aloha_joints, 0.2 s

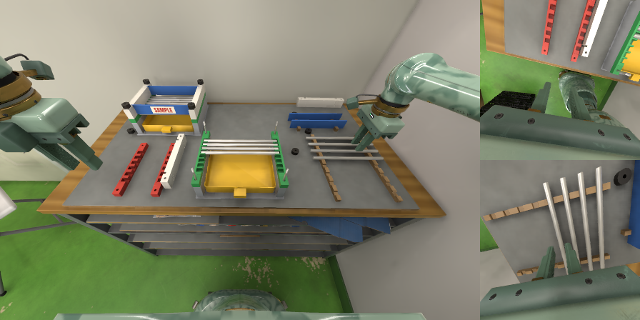R joints 103 58 -91 87 125 -108 -26, 550 -380 95, 0 0 -100, 100 -2 0, 21. L joints 139 71 -105 129 153 -121 100, 374 300 219, 1 0 -100, -1 -100 0, 36. Torso joints 246. Base. Head 0 50. Camera 183 0 456, 64 0 -77, 0 -100 0
[2.425, 1.239, -1.831, 2.258, 2.672, -2.113, 1.737, 0.33, 1.794, 1.018, -1.597, 1.517, 2.183, -1.890, -0.451, 0.19, 0.246, 0.000, 0.000, 0.000, -0.001, 0.874]

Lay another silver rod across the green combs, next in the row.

[2.425, 1.240, -1.831, 2.258, 2.672, -2.113, 1.737, 0.33, 1.753, 1.017, -1.593, 1.516, 2.142, -1.846, -0.472, 0.19, 0.246, 0.000, 0.000, 0.000, -0.002, 0.874]
